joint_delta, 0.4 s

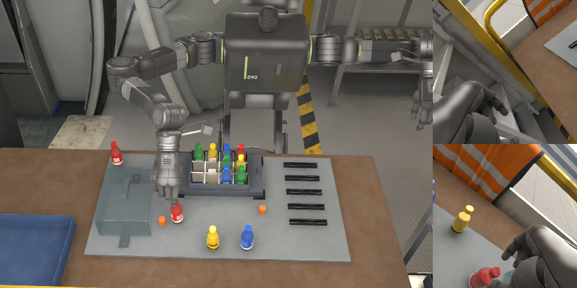R joints 110 49 -90 87 -108 69 -138, 635 -266 133, 6 1 -100, 100 0 6, 19, tips 14 23 124, 15 71 126, 7 44 74, -10 40 66, -22 39 60. L joints 138 91 -92 115 89 -88 24, 402 431 211, 6 0 -100, -100 1 -6, 20, tips 15 -22 124, 15 -72 126, 7 -43 74, -10 -40 66, -21 -39 59. Torso joints 203. Base. Camera 1336 -132 1087, -69 -2 -73, -3 100 0

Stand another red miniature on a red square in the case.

R485503478507486476512499t500500500i500500500m500500500r500500500l500500500 L500500500500500500500499t500500500i501500499m500500500r500500499l499500500 B500500500
